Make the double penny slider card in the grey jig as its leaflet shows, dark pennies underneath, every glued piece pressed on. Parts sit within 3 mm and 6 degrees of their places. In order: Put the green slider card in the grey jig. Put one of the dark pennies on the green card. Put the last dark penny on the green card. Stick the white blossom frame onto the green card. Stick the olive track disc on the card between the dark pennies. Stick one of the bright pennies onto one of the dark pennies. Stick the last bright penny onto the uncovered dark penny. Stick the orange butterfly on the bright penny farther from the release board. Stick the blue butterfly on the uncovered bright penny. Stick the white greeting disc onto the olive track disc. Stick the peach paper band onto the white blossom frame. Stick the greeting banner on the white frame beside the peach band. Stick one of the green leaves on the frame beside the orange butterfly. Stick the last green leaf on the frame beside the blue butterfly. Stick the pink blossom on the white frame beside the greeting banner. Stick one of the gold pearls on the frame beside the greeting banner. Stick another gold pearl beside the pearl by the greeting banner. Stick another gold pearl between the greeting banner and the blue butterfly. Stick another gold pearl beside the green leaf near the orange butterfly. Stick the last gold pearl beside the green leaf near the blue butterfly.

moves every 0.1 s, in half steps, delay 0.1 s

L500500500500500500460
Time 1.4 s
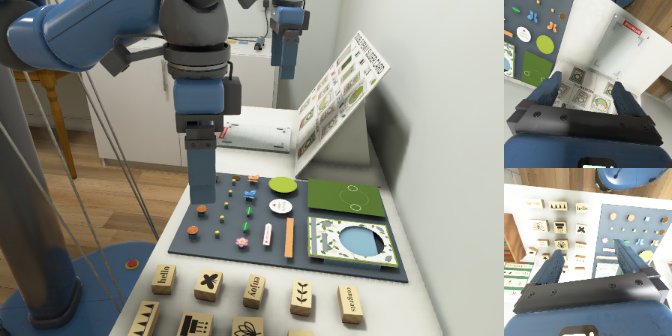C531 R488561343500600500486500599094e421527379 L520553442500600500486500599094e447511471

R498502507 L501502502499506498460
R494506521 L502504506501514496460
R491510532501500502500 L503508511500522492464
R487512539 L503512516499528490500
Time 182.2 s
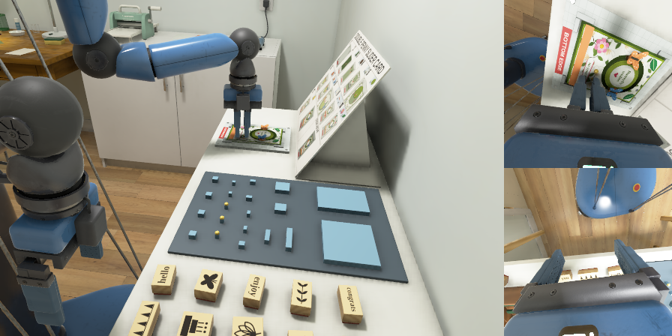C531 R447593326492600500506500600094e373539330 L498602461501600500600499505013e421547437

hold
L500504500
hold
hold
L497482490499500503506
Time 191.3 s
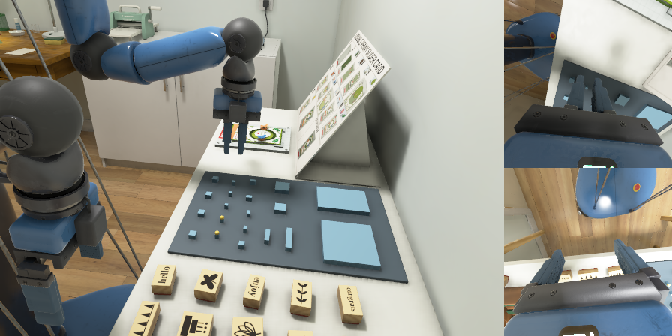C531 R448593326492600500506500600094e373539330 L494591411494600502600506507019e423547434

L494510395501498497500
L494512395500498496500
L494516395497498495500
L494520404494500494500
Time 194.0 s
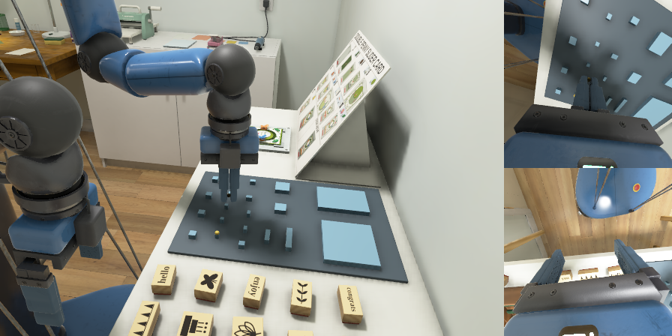C531 R447593326492600501506500600094e373539330 L496593385498600501600502509006e430545427

L537482600502500504500
L536486603502500504500
L535488604
L533492605
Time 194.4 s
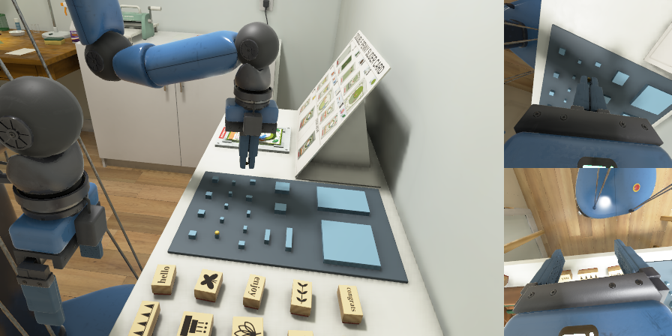C531 R448593326492600501506500600094e373539330 L504590407495600500600504509006e432545431

L533496605500500500500
L533502605
L535506604
L536510606
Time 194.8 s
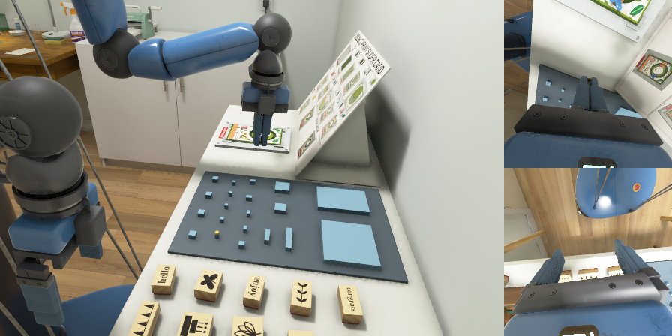C531 R447593326492600501506500600094e373539330 L511590431495600500600505509006e435545435

L537514605501500497500
L539516604500500496500
L538518602500500496500
L534522595502502495500
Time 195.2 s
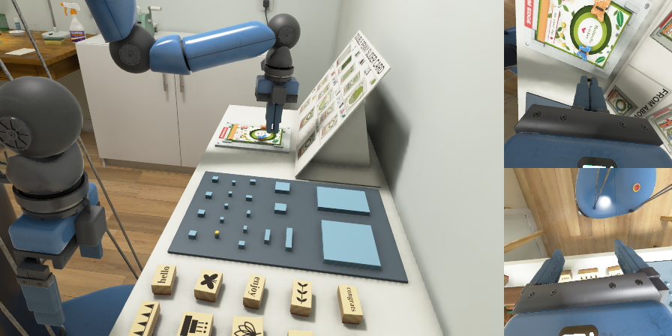C531 R448593326492600501506500600094e373539330 L519593453497600499600503509006e443543440

L531526583
L523530560503500496500
L515532537
L508528519
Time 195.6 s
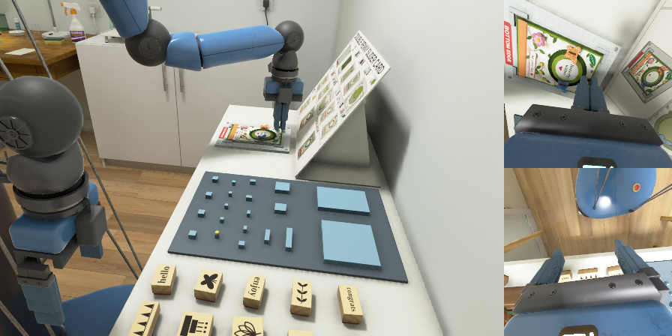C531 R448593326492600500506500600094e373539330 L524600467499600500600501508006e448541445

L503520505
L500512500
L500508500
L500504500
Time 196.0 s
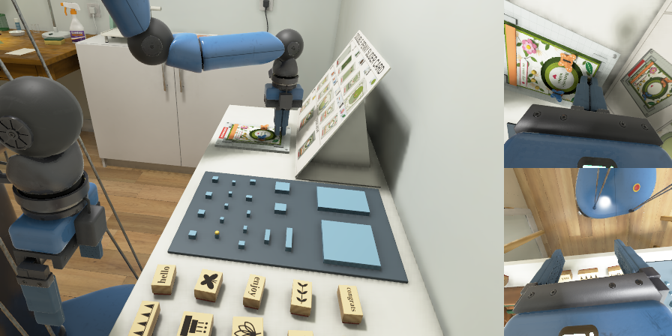C531 R448593326492600500506500600094e373539330 L524603468499600500600500508006e448540445

hold
hold
L500500500500500500510
L500500500500500500507
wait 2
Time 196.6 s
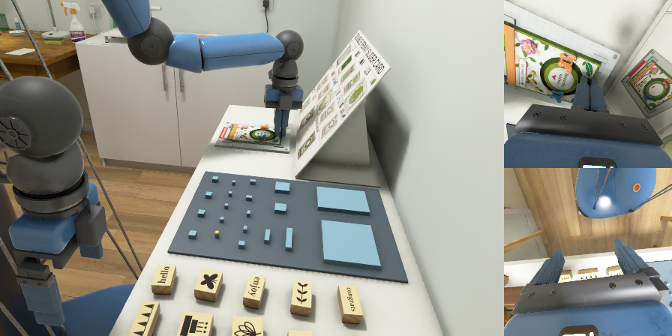C531 R448593326492600500506500600094e373539330 L524604468500600500600500508016e448540445

L500496500
L500490500
L504490500
L516496501
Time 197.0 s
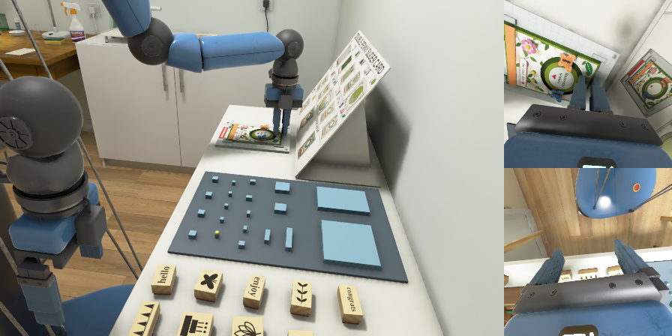C531 R448593326492600500506500600094e373539330 L525602468500600500600500508013e449540445

L519502501
L510506502
L503506501
hold
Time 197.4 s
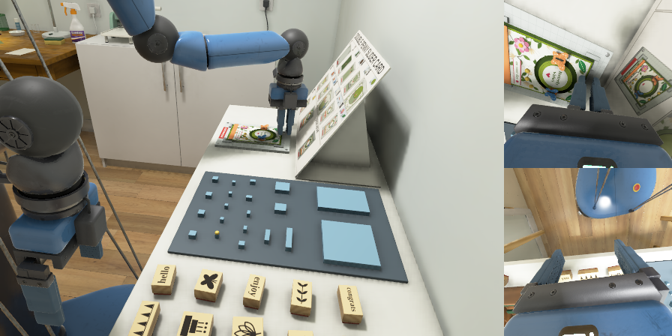C531 R448593326492600500506500600094e373539330 L528603468499600500600501508014e451539446

hold
hold
hold
hold
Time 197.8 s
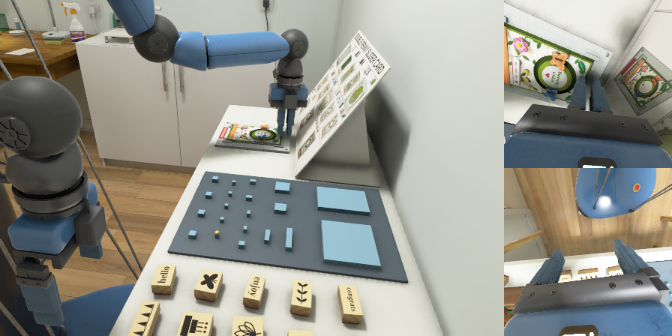C531 R447593326492600501506500600094e373539330 L528603468500600500600500508013e451539446

L494480489500500500506
L486456473498502501500
L474448450498506501500
L462454428499508503500
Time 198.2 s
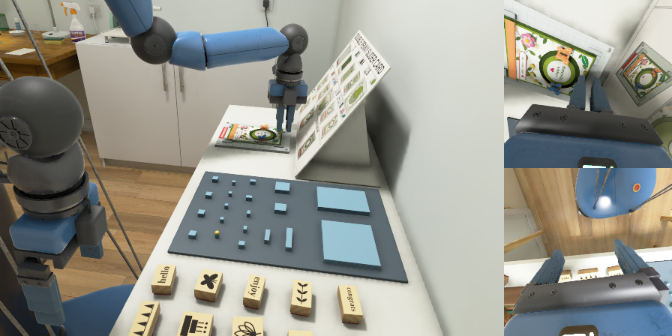C531 R448593326491600500506500600094e373539330 L526597464499600500600501507019e447541444

L454466413500508504500
L451476408500510504500
L452482405499512503500
L454486404499514503500
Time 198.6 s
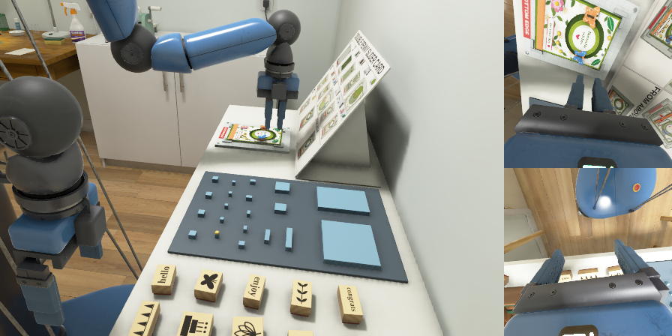C531 R447593326492600500506500600094e373539330 L516590445497600500600503500019e437544437

L455492402499514503500
L457496401499514503500
L462502398498514501500
L468510397500514500500
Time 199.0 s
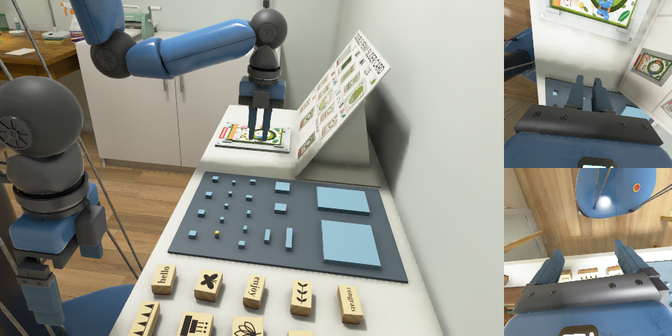C531 R448593326492600500506500600094e373539330 L506588424496600501599504489019e430546433

L470512396500514500500
L472512395500514500500
L474514396499514498500
L474514396496512497500
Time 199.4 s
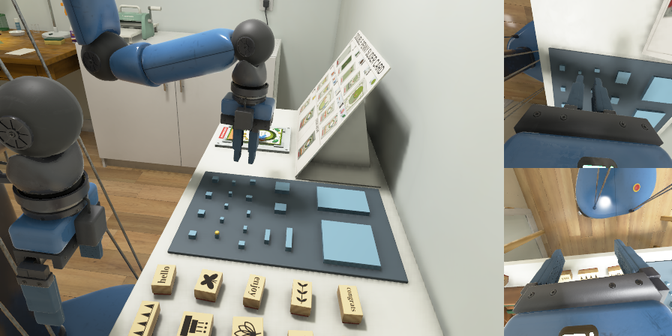C531 R448593326492600500506500600094e373539330 L500591401497600502598503478019e429546430

L474514396496512497500
L474516396497512499500
L476520404497508499500
L479522414496506497500
